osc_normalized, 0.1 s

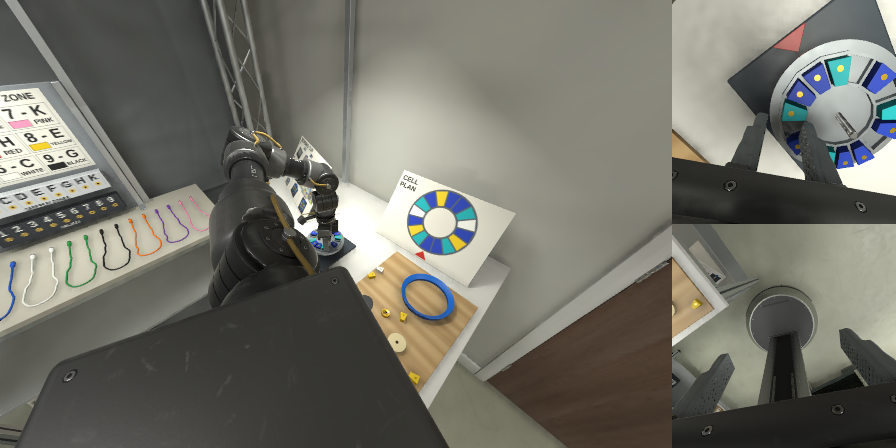R 304 -88 332, 0 0 -100, 0 -100 0, 110. L 287 653 85, 0 0 -100, 46 89 0, 34. Base. Head 67 41. Camera 83 78 720, 29 69 -66, 92 -39 0

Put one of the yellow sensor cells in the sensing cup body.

[0.000, 0.000, 0.000, 0.000, 0.000, 0.000, -1.00, 0.018, -0.155, 0.001, 0.004, 0.005, -0.168, 0.38, 0.000, 0.000, 0.000, 0.000, 0.000]
